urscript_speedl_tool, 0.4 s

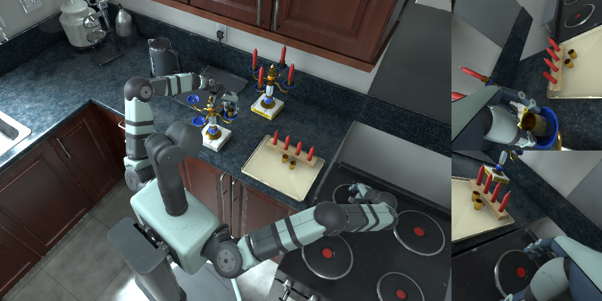R 464 1061 599, -25 97 7, 29 0 96, 74, tips 12 -4 104, 20 83 105, 5 83 105, -8 34 55. L 9 969 983, 0 100 0, -96 -1 -29, 7, tips -3 -25 105, 27 -51 106, 5 -37 58, -8 -35 53. Base. Camera 1212, -1 78 62, 100 1 0

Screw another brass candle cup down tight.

speedl(in_tool([0.000, 0.000, 0.000, 0.00, 0.00, 0.00]), a=5) # right
rq_move(20) # right
set_thumb([0.000, 0.000, 0.000]) # right
set_index([0.000, 0.000, 0.000]) # right
set_middle([0.000, 0.000, 0.000]) # right
set_ring([0.000, 0.000, 0.000]) # right
speedl(in_tool([0.000, 0.000, 0.000, 0.00, 0.00, 0.00]), a=5) # left
rq_move(190) # left
set_thumb([0.038, 0.022, 0.001]) # left
set_index([-0.037, -0.021, 0.001]) # left
set_middle([0.000, 0.000, 0.000]) # left
set_ring([0.000, 0.000, 0.000]) # left
set_base([0.000, 0.000, 0.000])
